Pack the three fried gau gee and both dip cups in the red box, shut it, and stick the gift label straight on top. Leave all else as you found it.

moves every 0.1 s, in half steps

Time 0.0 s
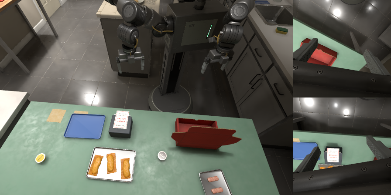C554 R478646402500600500598500522110e450567458 L590645402500600500598500522110e630554455

hold
B500500497
B501500488
B502500475
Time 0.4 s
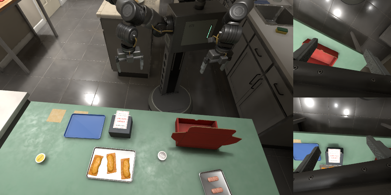C554 R476646404500600500598500519110e450567459 L587645401500600500598500519110e629554454

R497500501 L497500501 B504500462
R496500502 B505500452
R496500502 L496500500 B505500442
B505500435
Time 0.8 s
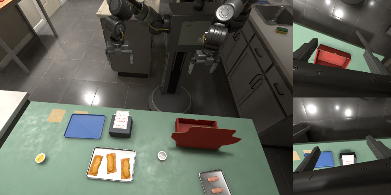C554 R459646419500600500600500504110e443567476 L569645399500600500600500504110e620554446

B506500428
R500500504 B507500426
L499500502 B507499424
R500500500 B507499423
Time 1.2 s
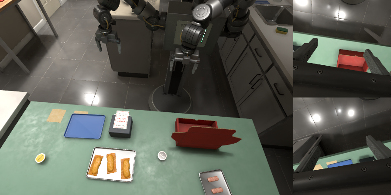C554 R441646445500600500598500482110e438567504 L544645401500600500598500481110e604554435

B507499425
B506500431
B505500437
B505500445
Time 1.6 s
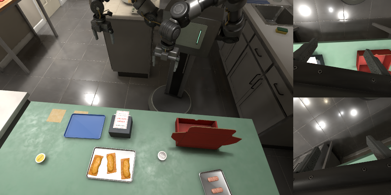C554 R430646472500600500593500462110e439567531 L521645408500600500593500462110e587554429

B505500454
R502500497 L504500498 B503500465
B502500477
B501500490
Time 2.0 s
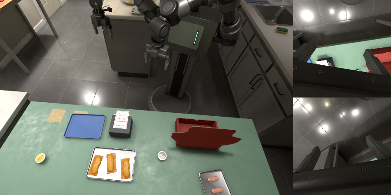C554 R427646485500600500589500453110e442567545 L512645412500600500588500453110e578554427

R502498497 L504498498 B504500496
B511500497
B522500494
B531500491
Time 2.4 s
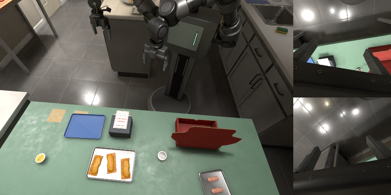C554 R424646481500600500588500452110e440567542 L509645408500600500588500452110e574554423

B540499488
B548499486
B555499486
B560499485
